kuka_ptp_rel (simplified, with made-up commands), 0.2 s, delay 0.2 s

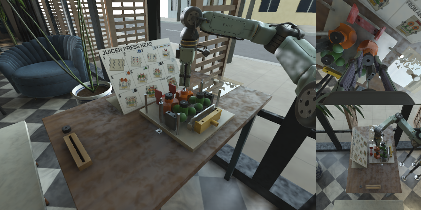R joints 60 101 -74 109 -75 101 -160, 674 -32 138, 1 0 -100, 53 -84 1, 29. Torso joints 611. Base. Camera 272 478 422, 64 -55 -54, -66 -75 -1

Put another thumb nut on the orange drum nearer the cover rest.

PTP_REL {A1 -0.02, A2 -0.13, A3 -0.19, A4 0.13, A5 -0.18, A6 -0.15, A7 0.08}
GRIP(20.0)
